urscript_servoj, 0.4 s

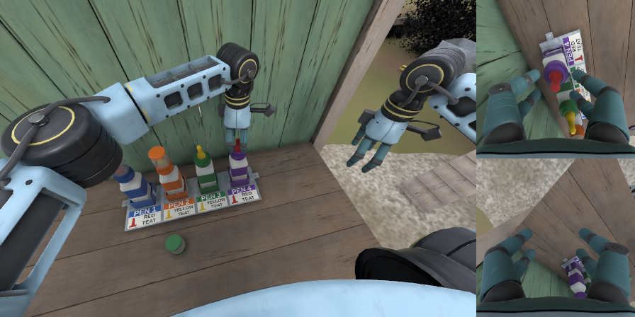R joints -34 79 49 123 -90 107 69, 345 -411 240, 0 1 -100, -73 68 0, 67, tips 19 -42 131, 19 42 131, -19 42 131, -19 -42 131. L joints 95 -10 -90 56 -85 91 -132, 487 -108 222, 0 -1 -100, -95 31 0, 46, tips 19 32 131, 19 -31 131, -19 -32 131, -19 31 131. Torso joints 700. Base. Camera 126 -20 613, 60 -14 -79, -24 -97 0
servoj([-0.5901, 1.3731, 0.8571, 2.1490, -1.5685, 1.8696, 1.2007]) # right
rq_move(101) # right
set_thumb([0.019, -0.042, 0.131]) # right
set_index([0.019, 0.042, 0.131]) # right
set_middle([-0.019, 0.042, 0.131]) # right
set_ring([-0.019, -0.042, 0.131]) # right
servoj([1.6562, -0.1711, -1.5704, 0.9768, -1.4920, 1.5949, -2.3122]) # left
rq_move(150) # left
set_thumb([0.019, 0.032, 0.131]) # left
set_index([0.019, -0.031, 0.131]) # left
set_middle([-0.019, -0.032, 0.131]) # left
set_ring([-0.019, 0.031, 0.131]) # left
set_torso([0.700])
set_base([0.000, 0.000, 0.0000])

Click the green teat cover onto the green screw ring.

servoj([-0.5898, 1.3750, 0.8569, 2.1496, -1.5674, 1.8692, 1.2029]) # right
rq_move(99) # right
servoj([1.7205, -0.0193, -1.5196, 1.2236, -1.4467, 1.6554, -2.1464]) # left
rq_move(149) # left
set_middle([-0.019, -0.031, 0.131]) # left
set_ring([-0.019, 0.032, 0.131]) # left
set_base([0.000, 0.000, 0.0003])
